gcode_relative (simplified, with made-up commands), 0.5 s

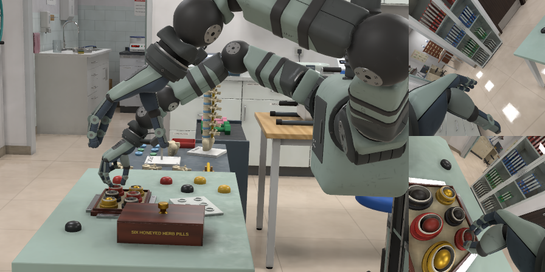R 622 -314 49, -1 -1 -100, 92 39 -1, 22, tips 13 19 105, 20 53 106, 5 54 105, -8 35 47. L 468 377 309, 0 0 -100, -100 0 0, 81, tips 13 10 103, 18 -89 104, 3 -89 105, -11 -90 102. Base. Camera 329 1215 482, 3 -98 -19, -100 -4 3

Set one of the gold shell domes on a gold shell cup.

T1 G91 G1 X-43.7 Y-16.8 Z24.9 A0.0 B0.0 C0.0 S54.6
T1 M100 (thumb) -0.1 -11.2 -0.3
T1 M100 (index) 0.0 13.9 -0.4
T1 M100 (middle) 1.0 13.1 0.1
T1 M100 (ring) 0.0 -1.7 6.4
T2 G91 G1 X0.3 Y0.4 Z-0.2
